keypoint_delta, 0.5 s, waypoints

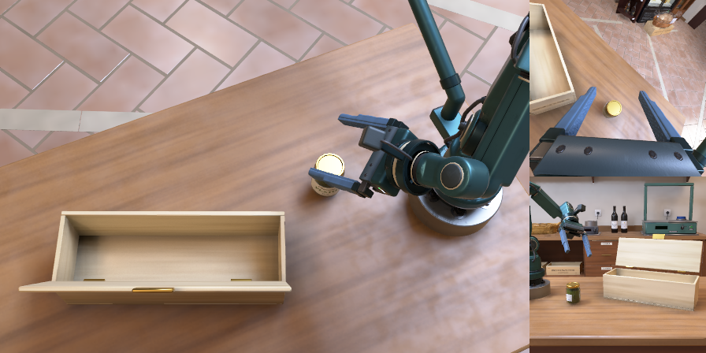R 113 810 443, -55 65 52, 48 -27 84, 80. Camera 999, 2 90 44, 100 -2 0

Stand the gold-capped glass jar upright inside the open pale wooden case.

R479575482525476594613518502
